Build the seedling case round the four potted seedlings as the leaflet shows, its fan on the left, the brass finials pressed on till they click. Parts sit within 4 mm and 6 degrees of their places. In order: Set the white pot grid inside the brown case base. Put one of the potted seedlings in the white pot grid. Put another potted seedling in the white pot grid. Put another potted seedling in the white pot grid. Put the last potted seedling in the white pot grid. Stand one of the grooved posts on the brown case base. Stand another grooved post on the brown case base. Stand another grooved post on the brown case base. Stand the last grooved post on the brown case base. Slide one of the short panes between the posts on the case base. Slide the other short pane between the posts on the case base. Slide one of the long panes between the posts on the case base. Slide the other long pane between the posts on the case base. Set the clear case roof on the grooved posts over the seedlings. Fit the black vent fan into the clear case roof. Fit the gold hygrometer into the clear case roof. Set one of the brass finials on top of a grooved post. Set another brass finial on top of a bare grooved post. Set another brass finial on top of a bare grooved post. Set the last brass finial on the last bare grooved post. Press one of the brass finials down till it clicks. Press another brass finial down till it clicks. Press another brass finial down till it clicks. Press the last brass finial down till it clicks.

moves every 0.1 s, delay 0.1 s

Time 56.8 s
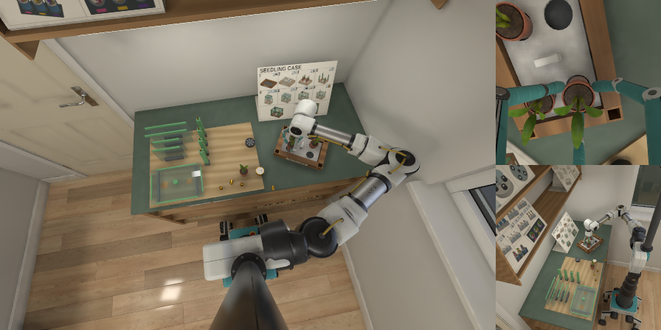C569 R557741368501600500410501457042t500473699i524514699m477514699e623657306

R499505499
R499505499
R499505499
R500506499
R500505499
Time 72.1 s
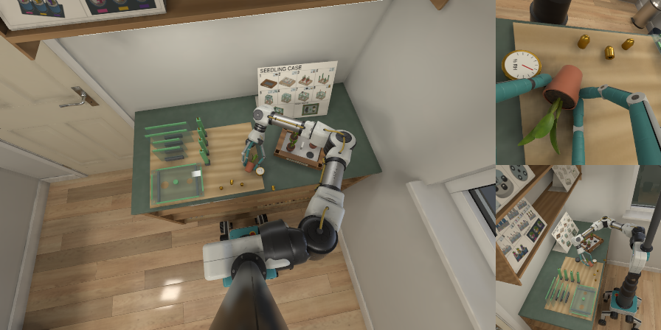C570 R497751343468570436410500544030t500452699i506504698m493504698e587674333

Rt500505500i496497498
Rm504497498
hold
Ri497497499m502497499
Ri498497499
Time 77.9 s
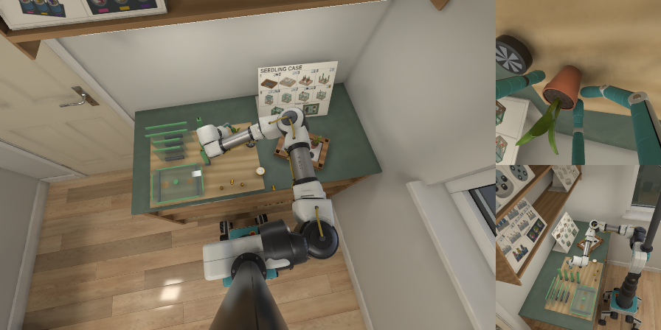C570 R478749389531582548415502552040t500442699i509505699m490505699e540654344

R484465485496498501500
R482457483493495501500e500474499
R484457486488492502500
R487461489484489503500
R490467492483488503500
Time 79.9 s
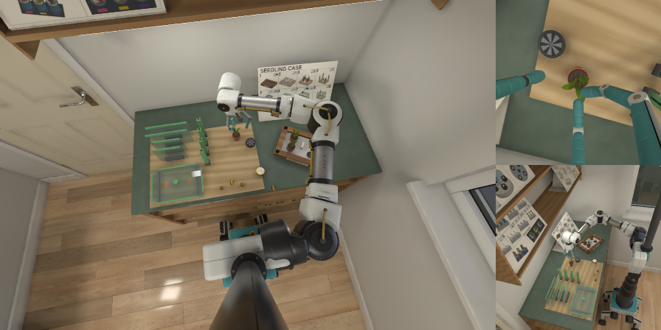C570 R482724386500600500400500504040t500442699i509505699m490505699e563643342

R499502499
hold
hold
Rt500522500i523513500m478513500
hold
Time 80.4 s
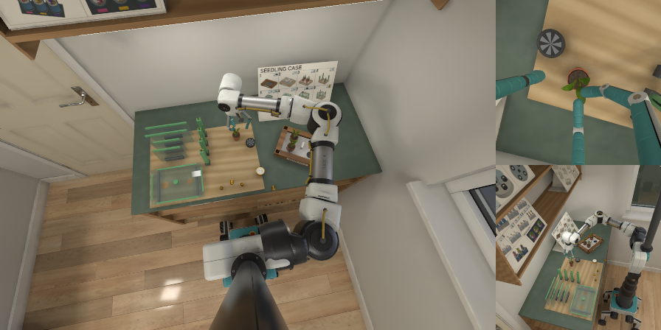C570 R482725386500600500400500503044t500447700i513508699m486508700e563645342

hold
Ri506503500
hold
hold
R499507498
R499517498
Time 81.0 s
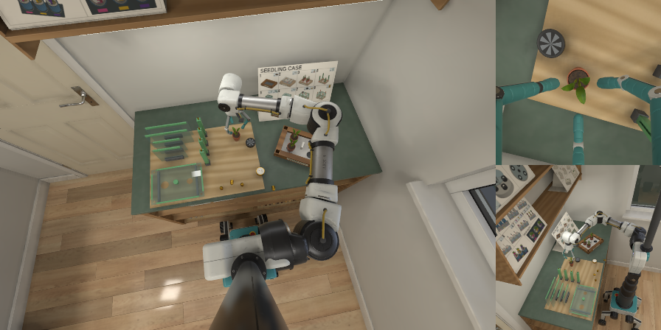C570 R482725386500600500400500503060t500464699i532518699m468518700e563645342

R499527498
R499533499
R499535499
R499535498
R499530499e499514500
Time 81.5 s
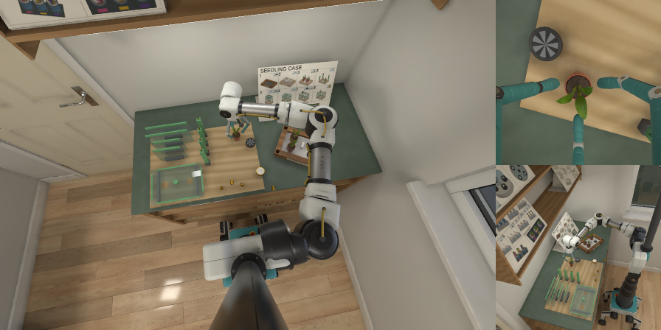C570 R482738386500600500400500503060t500464699i532518699m468518700e563652343

R500524498
R499514499
hold
hold
hold
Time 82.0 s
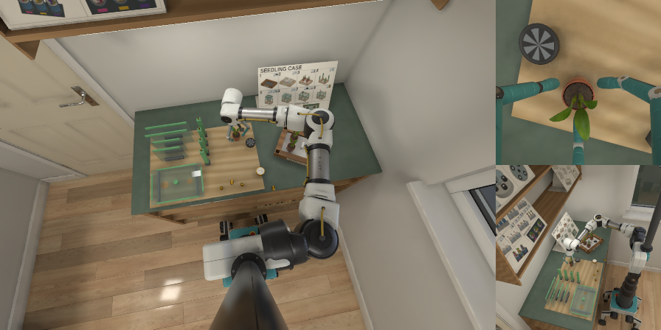C570 R482744386500600500400500503060t500464699i532518699m468518700e562654343

hold
Rt500503500i498499500m502499500
Rt500508500i493496500m507496500
Rt500512500i490494500m510494500
Rt500502500i497499500m503498500
Rt500505498i494497498m506496498
Ri494497498
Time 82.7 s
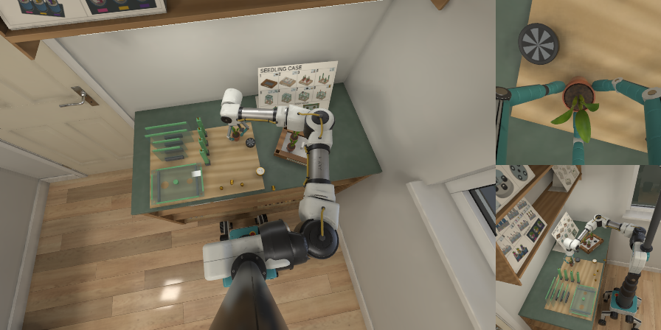C570 R482744386500600500400500503045t500471700i525514699m475514700e562654343

Rt500506499i493496499m507496499
hold
Rm507497499
hold
Ri493496498
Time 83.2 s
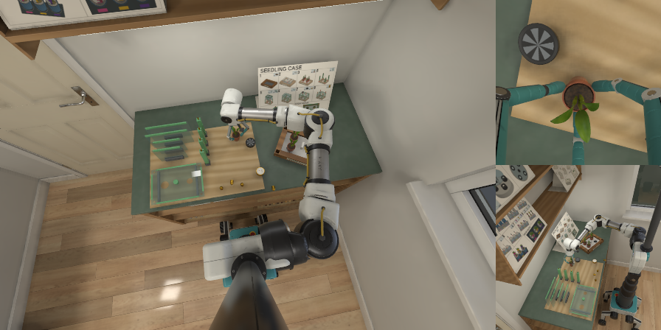C570 R482744386500600500400500503042t500473699i524514699m477513699e562654343

hold
hold
R500488499
R500475499
R500456499
R503445497500499499500
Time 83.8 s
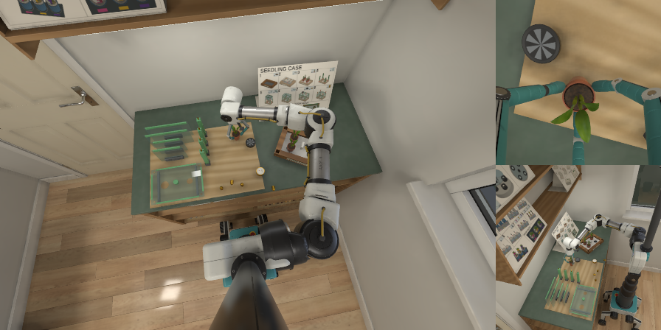C570 R483739385500600500400500503042t500473699i524514699m477514699e563652343

R515445494500498499500e517472495
R530453490500497500500e532474491
R547464486500496500500
R558472483500496500500
R565478481500496500500
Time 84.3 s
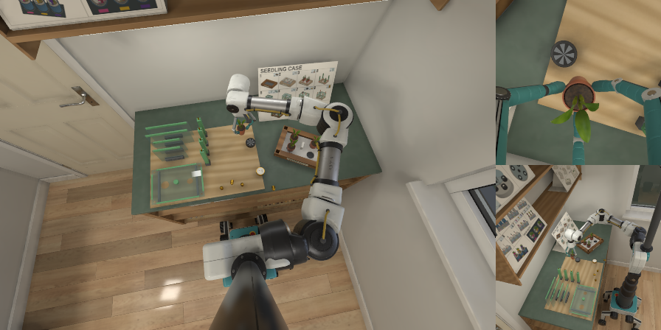C570 R493722383500600500400500500042t500473699i524514699m477514699e572644341

R567481480500495500500
R567483480499495500500
R567485480499495499500e558496466
R567487480499495499500
R568488480500495499500
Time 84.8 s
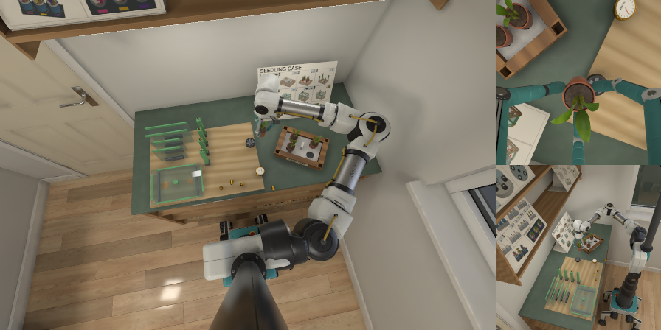C570 R519716376500600500400500493042t500473699i524514699m477514699e596642330

R568490480500495500500
R569492480499495500500
R569494480499495500500
R568495480499495499500
R568496479500495499500
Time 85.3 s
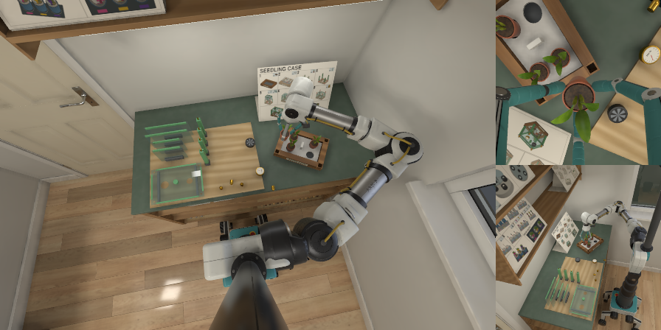C570 R550712368499600500401499485042t500473699i524514699m477514699e620644309

R568498479500495499500
R565500480500495499500
R559501482500495500500m506496498
R548502486
R538505489500497499500
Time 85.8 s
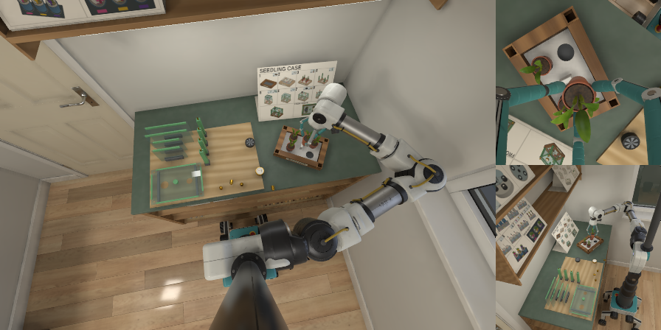C569 R573713362499600500402499479042t500473699i524514699m477513699e631648293

R530517491500497499500
R524531492500497499500
R516547494
R508556496500498499500
R502554498
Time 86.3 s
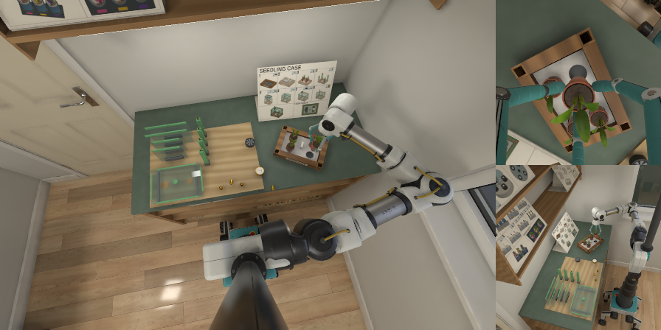C569 R584726359500600500403499475042t500473699i524514699m477513699e636652283

R499544498
R499527498
R499513498
hold
hold
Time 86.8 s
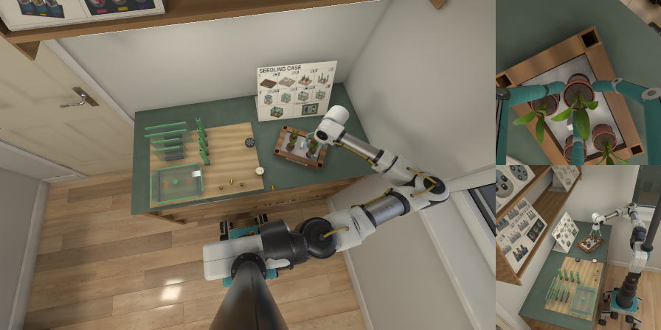C569 R584738359500600500403500475042t500473699i524514699m477513699e635654284

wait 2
R499498499500500501500
R499498500m507498498
R499499500
R499502500
R499504499
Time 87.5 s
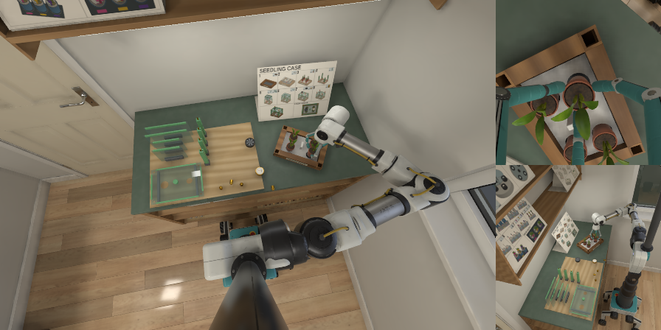C569 R584738359499600500403499475042t500473699i524514699m477513699e636654284

R499505499
R499505499
R499505499
R499505499
R499505498
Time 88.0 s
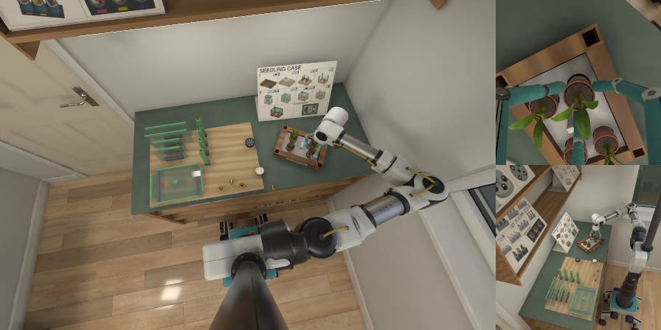C569 R584741359499600500403499475042t500473699i524514699m477513699e635655284

R499505498
R499505498e500498501
R499505499
R499505500
R499504499
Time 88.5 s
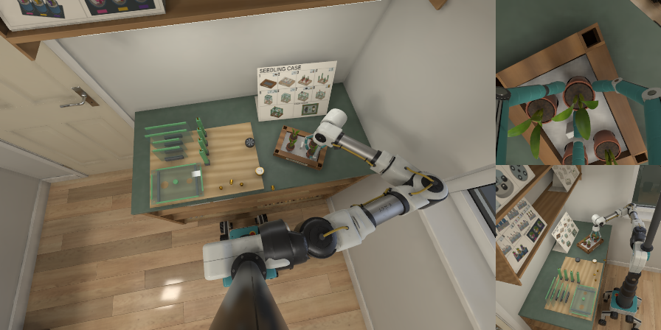C569 R584744359499600500403499475042t500473699i524514699m477513699e635655284

hold
R499500499
hold
R499499499
hold
Rt500503499i494497498m505499499
Rt500501500i498499500m502499500
Rt500499500i501500500m499500500
Rt500499500i501501500m499501500
Rt500498500i502501500m498501500
Rt500497500i502501500m498501500
Rt500495500i504502500m495503500
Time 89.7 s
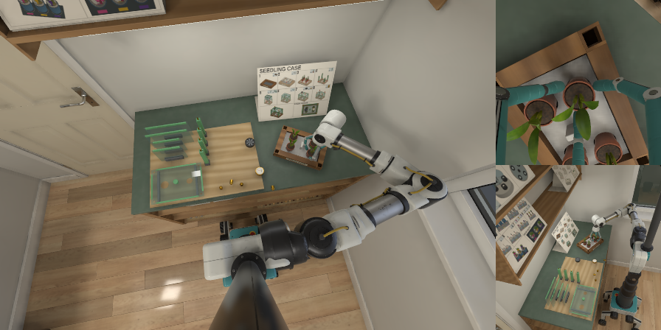C569 R584745359499600500403499475046t500471699i526515699m475514699e635655285

Rt500495500
hold
Ri501501500
hold
Rm499500500
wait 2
R499487499
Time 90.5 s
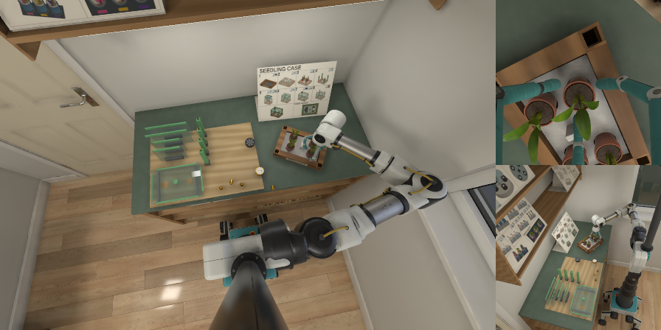C569 R584745359499600500403499475056t500466699i530517699m470517699e635655284

R499472499
R499453499
R498441498
R492439499
R484446499
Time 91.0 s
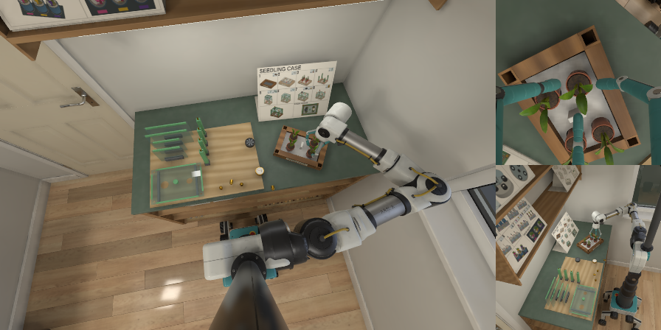C569 R584731359499600500403499475056t500466699i530517699m470517699e636653283

R476462499
R469476500
R458485500500501499500
R447488500
R436488500
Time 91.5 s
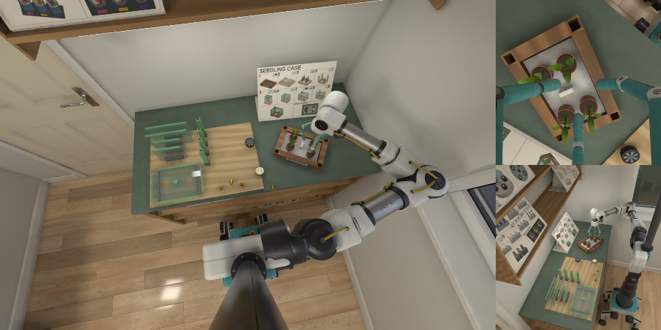C569 R573718360500600500403500475056t500466699i530517699m470517699e633651289

R429487500500501500500
R427487500500502500500
R425487500
R425487500500502501500
R425487500
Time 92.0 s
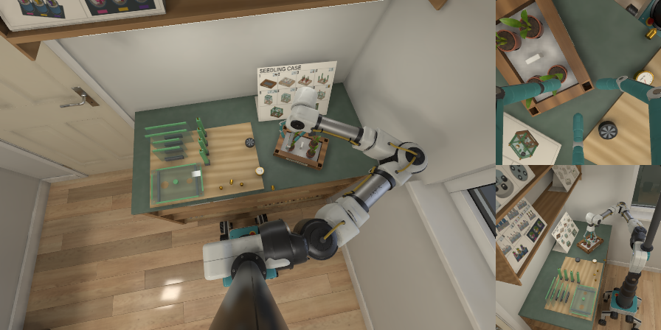C569 R545714360500600500403500477056t500466699i530517699m470517699e622648307

R426487500500502501500
R426487500e451465538
R425487500500502500500e447463536
R426486501e444465533
R426486500500502500500
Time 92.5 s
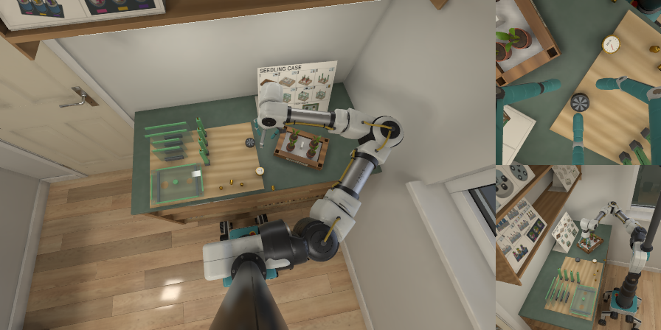C570 R516708360500600500402500479056t500466699i530517699m470517699e603639325

R426487500
R425487500
R425487500500502501500e437490522
R425487500e436490518
R425487500501502500500e434490514
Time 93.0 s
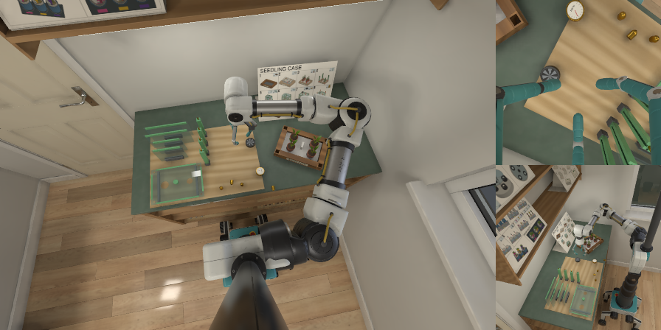C570 R487704361500600499402500481056t500466699i530517699m470517699e577632337

R426487500e432493511
R426487500501502500500e431494507
R427487500e432496503
R431488500e435496499
R442490500e444498497
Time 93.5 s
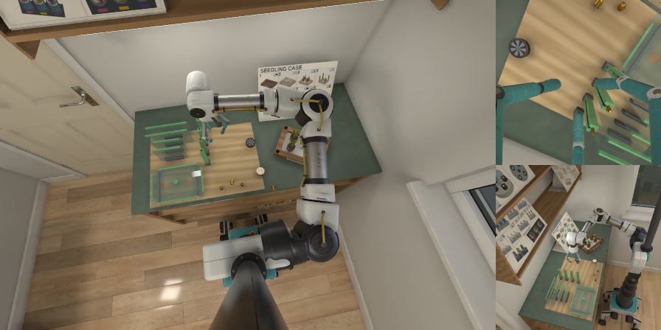C570 R455698361501600500401501484056t500466699i530517699m470517699e544628341

R454494500e456500496
R464504499501501501500e466504497
R470515499
R479525499
R488529499
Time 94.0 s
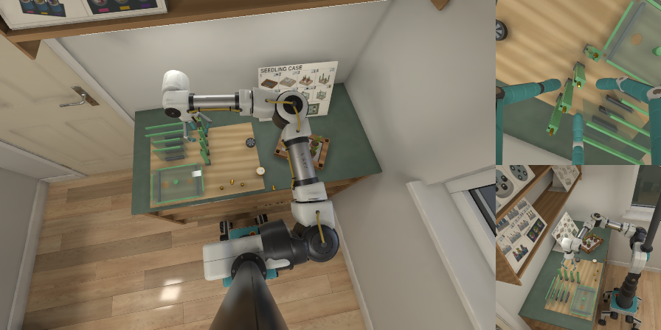C569 R441701362500600500401500485056t500466699i530517699m470517699e530630340

R495522499500500500500
R499512499
hold
hold
hold
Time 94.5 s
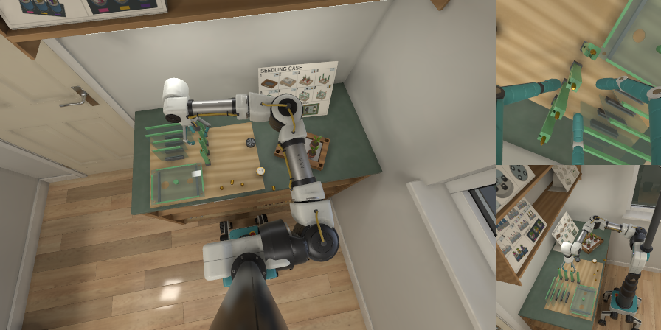C570 R440707362500600500401500485056t500466699i530517699m470517699e529633340

Rt500501501i498499501m502499501
hold
Rt500501500
Ri497498500m503499500
Ri497498500m503499500
Ri497498500m503498500
Ri497498500m503498500
Ri497498500m503498500
